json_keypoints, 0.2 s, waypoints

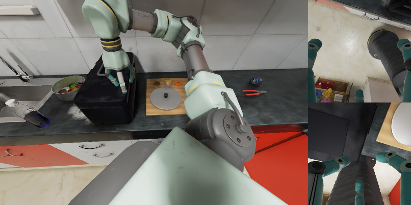R 417 -237 266, 0 0 -100, -86 -51 0, 59, tips 0 -28 146, 37 21 146, -37 21 146. L 521 190 436, 0 0 -100, 0 -100 0, 142, tips 0 82 147, 71 -41 147, -71 -41 147. Base. Head -48 48. Camera 77 -62 547, 45 -50 -75, -74 -67 0
{"right": {"points": [416.8, -237.2, 385.7, 451.4, -216.7, 265.8, 383.2, -257.4, 265.5], "thumb": [0.0, -28.1, 146.5], "index": [37.0, 21.4, 146.2], "middle": [-36.6, 21.3, 146.1]}, "left": {"points": [520.7, 190.0, 556.2, 520.6, 109.3, 436.0, 520.6, 271.4, 436.3], "thumb": [0.0, 82.0, 146.6], "index": [71.1, -41.0, 146.5], "middle": [-71.1, -41.0, 146.5]}, "base": [0.0, 0.0, 0.000], "head": [-0.836, 0.837]}

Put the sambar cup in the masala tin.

{"right": {"points": [416.7, -235.9, 386.0, 451.4, -215.6, 266.1, 383.0, -256.5, 265.9], "index": [36.5, 21.8, 145.7], "middle": [-36.9, 21.4, 146.1]}, "left": {"points": [520.9, 191.2, 556.0, 520.8, 110.2, 435.9, 520.7, 272.3, 436.0]}, "base": [-14.7, -12.6, 0.000]}
